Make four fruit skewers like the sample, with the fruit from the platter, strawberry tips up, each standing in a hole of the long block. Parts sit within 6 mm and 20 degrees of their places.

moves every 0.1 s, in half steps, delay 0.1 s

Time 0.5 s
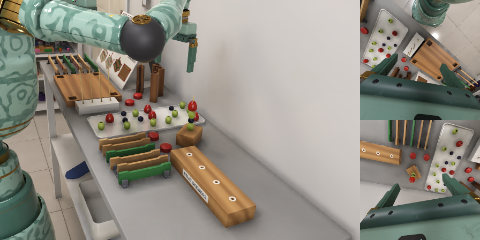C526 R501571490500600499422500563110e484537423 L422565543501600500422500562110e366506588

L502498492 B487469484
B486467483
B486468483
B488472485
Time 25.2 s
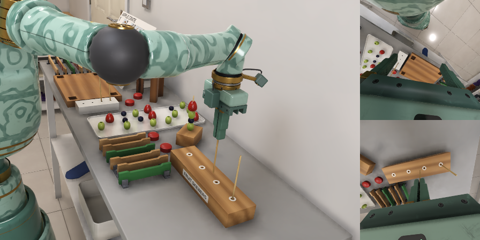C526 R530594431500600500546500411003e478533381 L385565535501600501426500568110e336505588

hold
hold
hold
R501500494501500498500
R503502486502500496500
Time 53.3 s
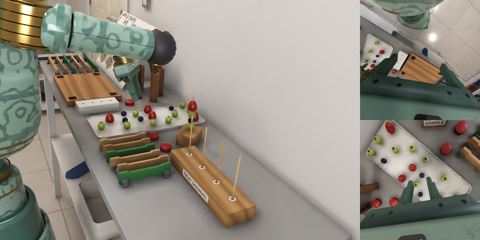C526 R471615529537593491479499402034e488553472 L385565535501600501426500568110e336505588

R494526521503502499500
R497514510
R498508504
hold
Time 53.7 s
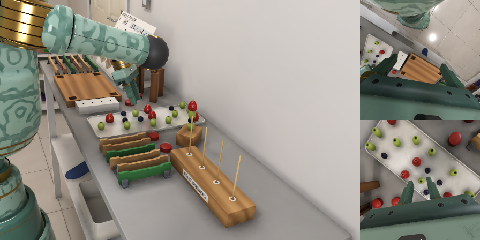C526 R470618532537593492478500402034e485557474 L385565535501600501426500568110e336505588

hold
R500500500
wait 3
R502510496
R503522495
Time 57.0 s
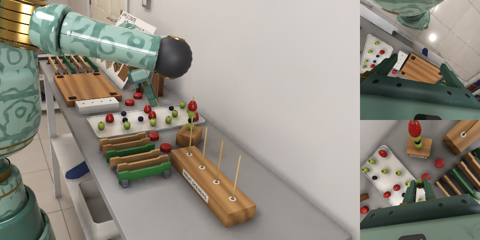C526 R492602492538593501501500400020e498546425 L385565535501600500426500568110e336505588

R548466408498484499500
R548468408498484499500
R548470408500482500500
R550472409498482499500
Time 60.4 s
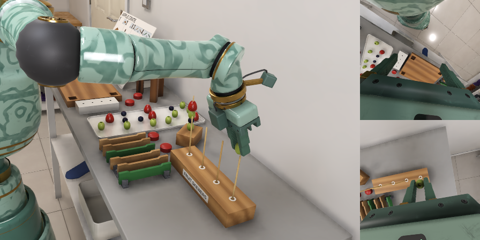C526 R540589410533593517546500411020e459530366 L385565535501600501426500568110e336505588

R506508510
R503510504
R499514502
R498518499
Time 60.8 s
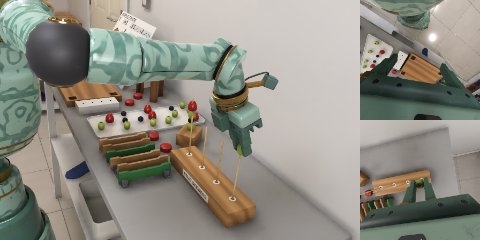C526 R541591412533593517546500411020e460530366 L385565535501600501426500568110e336505588

R500524500
R500534500e504512502
R499546502
R499564502
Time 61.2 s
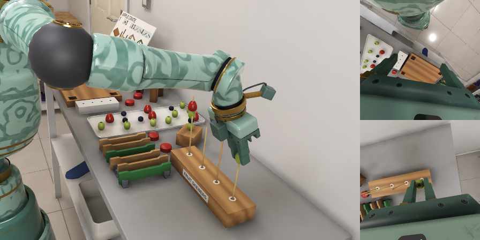C526 R541600412533593517546500411020e461532367 L385565535501600501426500568110e336505588

R498580499
R498584499
R497578501
R497558501
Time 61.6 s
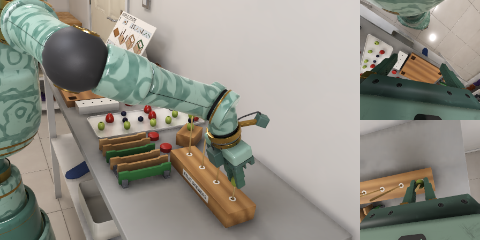C526 R541616412533593517546500411020e466533370 L385565535501600501426500568110e336505588

R498536499
R498514499
hold
hold
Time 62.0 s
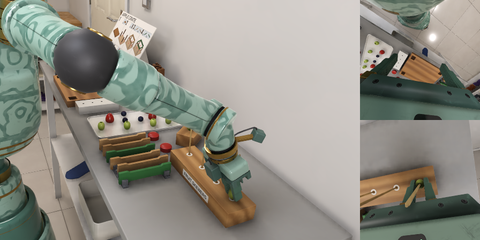C526 R540621412534593517546499411020e468534371 L385565535501600501426500568110e336505588

hold
hold
R500500500502500501513
hold
R500500500500500500500
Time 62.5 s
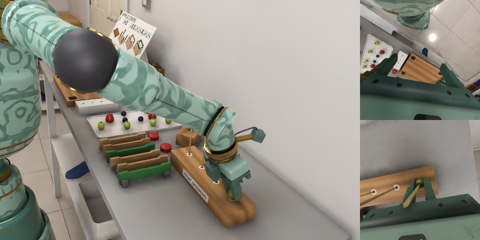C526 R540621412533593517546500411020e468534371 L385565535501600501426500568110e336505588

hold
hold
R497498501
hold
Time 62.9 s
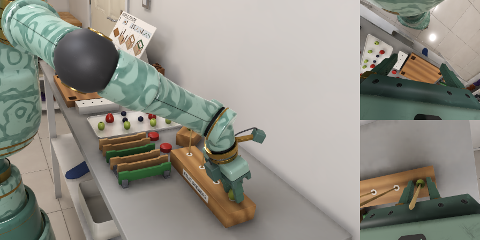C526 R540621412533593517546500411033e468534371 L385565535501600501426500568110e336505588

hold
R496494498
R489482495e480504486
R474462494e463498475
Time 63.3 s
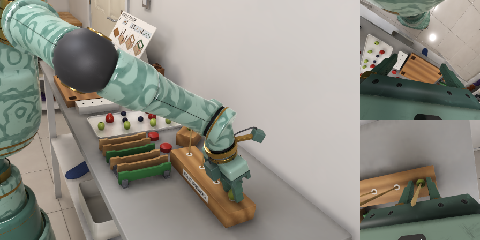C526 R540620412533593517546500411033e466534370 L385565535501600501426500568110e336505588

R457440497
R448426510
R445420531
R447424552
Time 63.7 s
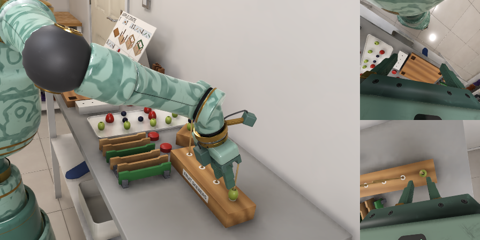C526 R529605414534593517546500411033e456530364 L384565535500600501426500568110e336505588

R453432568
R459442582e513492506
R464450591e530500515
R468456596e546504525
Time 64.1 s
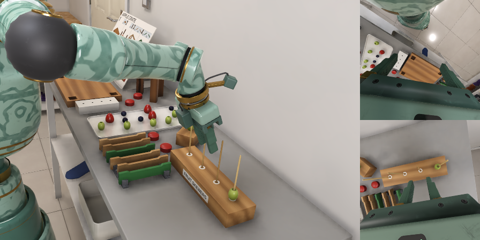C526 R521593428534593517546500411033e458528365 L384565535500600501426500568110e336505588

R471464599
R473470603502500501500
R477476605
R479480606
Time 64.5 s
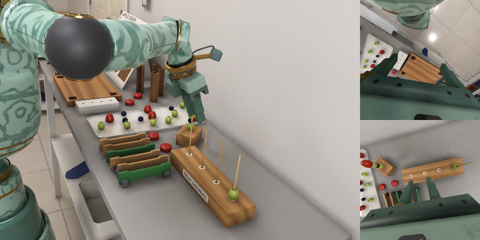C526 R515586449533593517546500411033e472530374 L385565535501600501426500568110e336505588

R481484606
R482488607
R484494608
R486498609
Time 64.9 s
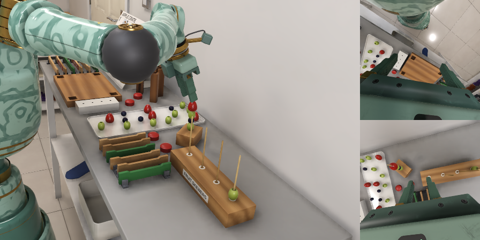C526 R512583471533593517546499411033e488536393 L385565535501600501426500568110e336505588

R486502609e553520609
R487508607502500501500
R488512606
R488520606
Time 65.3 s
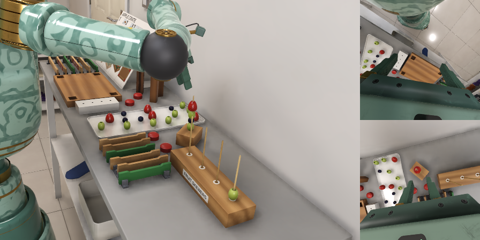C526 R509584494533593517546500411033e497541416 L385565535501600501426500568110e336505588

R490526605
R492534601
R492544597
R493554590
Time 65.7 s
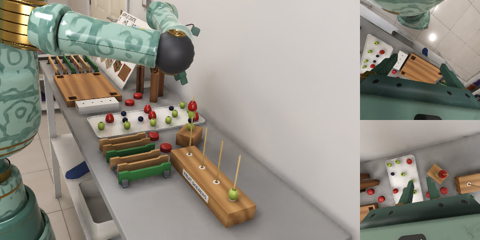C526 R507590516533593516546499411033e499546438 L385565535501600501426500568110e336505588

R496566585
R497578572
R497588555
R498584535
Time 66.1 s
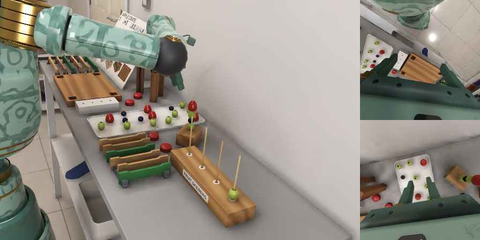C526 R506605533533593516546499411033e495555454 L385565535501600501426500568110e336505588

R500568518
R502548505
R501528498
R499514497
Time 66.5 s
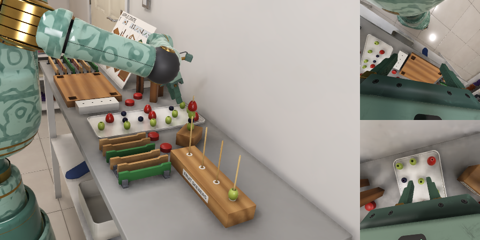C526 R506617537533593517546500411033e492560456 L385565535501600501426500568110e336505588

hold
R501502498
hold
hold
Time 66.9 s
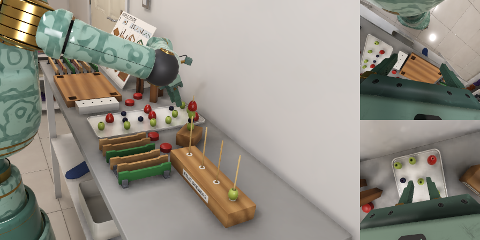C526 R506619537533593517546500411033e492560456 L385565535501600501426500568110e336505588

hold
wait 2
R500510500
R497522501
R497538501
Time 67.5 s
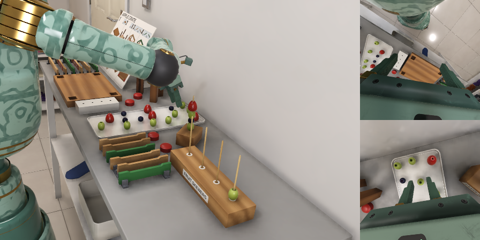C526 R506621537533593517546500411033e492562456 L385565535501600501426500568110e336505588

R498548499
R500544500
R498530499
R498512499
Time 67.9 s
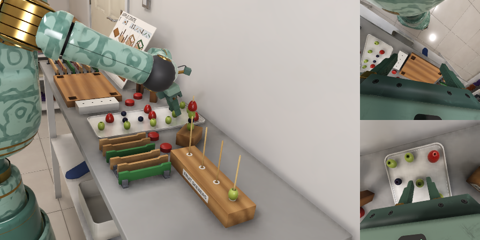C526 R506630537533593517546500411033e490566457 L385565535501600501426500568110e336505588

hold
R500500500
R500500500500500500485
hold
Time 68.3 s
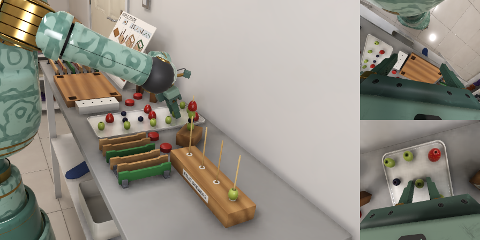C526 R506630537533593517546500411033e489566457 L385565535501600501426500568110e336505588

hold
hold
hold
hold
R498484499
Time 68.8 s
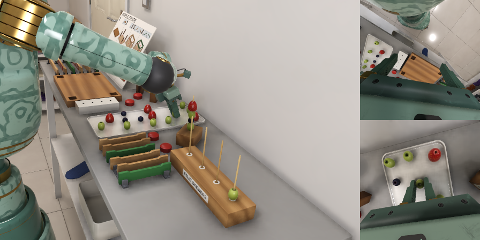C526 R506630537533593517546500411021e489566457 L385565535501600501426500568110e336505588

R498466499
R502440496
R503418490
R505404476
